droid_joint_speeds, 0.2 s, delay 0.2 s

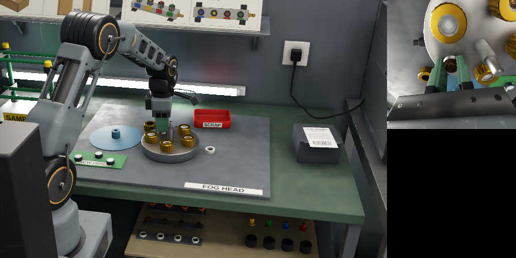R joints 18 33 92 0 56 -116, 532 -159 63, 0 -1 -100, -99 -14 0, 21. Torso joints 454. Base. Camera -670 -404 698, 88 11 -47, 14 -99 3

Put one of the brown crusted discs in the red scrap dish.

[0.08, -0.04, -0.19, 0.01, 0.14, -0.09, 0.84, 0.000, 0.000, 0.000, 0.00]
